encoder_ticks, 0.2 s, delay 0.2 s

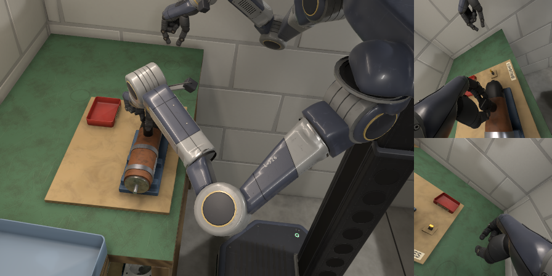R joints 63 47 -58 116 36 -94 22, 482 -287 1056, 6 0 -100, 100 -6 6, 6, tips 15 32 125, 16 62 125, 6 44 75, -10 40 66, -21 39 59. L joints 28 59 -69 86 69 -72 -22, 505 12 989, 0 1 -100, -35 94 1, 21, tips 13 -29 124, 23 -65 125, 5 -64 124, -9 -40 61, -21 -40 55. Torso joints 646. Base. Camera 337 762 1685, 1 -72 -70, -99 -9 8
2767,2588,1388,3364,2458,984,2302,6,15,32,125,16,62,125,6,44,75,-10,40,66,-21,39,59,2363,2718,1266,3028,2837,1232,1796,21,13,-29,124,23,-65,125,5,-64,124,-9,-40,61,-21,-40,55,646,0,0,2048

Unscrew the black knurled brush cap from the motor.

2766,2589,1389,3363,2459,983,2302,6,15,32,125,16,62,125,6,44,75,-10,40,66,-21,39,60,2297,2641,1255,3178,2371,1095,2497,6,19,-57,113,21,-51,120,5,-50,119,-10,-41,57,-21,-41,53,645,0,0,2048
